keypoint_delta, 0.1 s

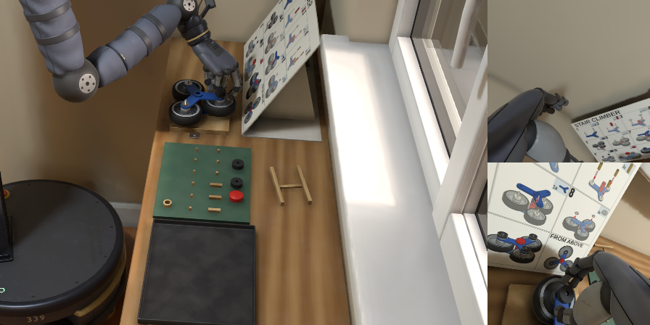R 21 979 1484, 0 100 0, 88 0 -47, 34, tips 15 22 124, 24 71 125, 6 71 125, -10 40 60, -22 40 54. L 102 503 1656, 0 100 0, -97 0 -24, 96, tips 15 12 123, 21 -106 124, 4 -106 125, -13 -107 122, -28 -104 102. Camera 1815, 5 63 78, 100 -8 0

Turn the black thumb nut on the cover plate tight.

R500500500496500502505500498t500500500i500500500m500500500r500500505l500500503 L500500500
